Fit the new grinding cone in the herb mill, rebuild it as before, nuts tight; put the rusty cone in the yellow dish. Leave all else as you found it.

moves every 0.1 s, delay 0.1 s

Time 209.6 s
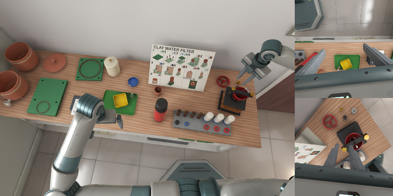C566 R628725372501600501550500413033e703667330 L454712304500600500400500498128e429682232

R491501489
hold
R500500498
hold
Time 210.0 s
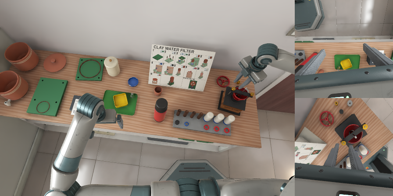C566 R625725368500600500542500409033e701667331 L454712304500600500400500498128e429682232

hold
R501505499500506500497
R501512499500514500500
R501522499500526500500
R501527500501533500500
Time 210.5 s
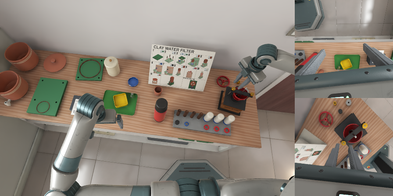C566 R625728368500600499533499405030e701669331 L454712304500600500400500498128e429682232

R501528500501531500500
R501525499501523500500
R501520499500513500500e500508500
R501515499
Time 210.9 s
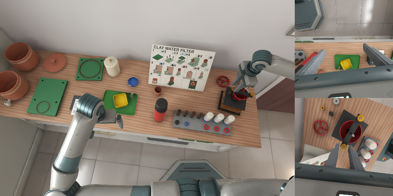C566 R625736368500600500501500400030e701673331 L454712304500600500400500498128e429682232

R501508499
hold
R501500499
hold
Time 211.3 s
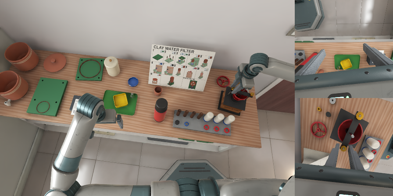C566 R625741368501600500496500400030e702675331 L454712304500600500400500498128e429682232

hold
R501499499500500501470
hold
hold
R501499499500500500500
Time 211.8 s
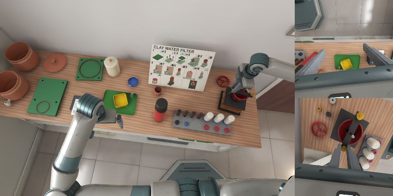C566 R625741368500600500496500400019e702675331 L454712304500600500400500498128e429682232

R501499499500488500500
R501499499500466500500
R501499499500447500500
R501499499500437500500e498499501
